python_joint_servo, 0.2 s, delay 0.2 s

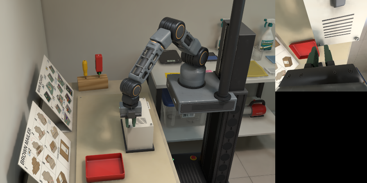R joints -41 41 89 0 50 -49, 446 341 990, 0 1 -100, -100 -1 0, 20. Torso joints 592. Base. Camera 595 1575 1920, -12 -84 -52, -99 13 2
arm.servo_j([-0.722, 0.721, 1.550, 0.005, 0.866, -0.857])
arm.gripper.move(0.020)
torso.move(0.592)
base.move(0.000, 0.000, 0.000)

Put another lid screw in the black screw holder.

arm.servo_j([-0.718, 0.747, 1.541, 0.005, 0.847, -0.861])
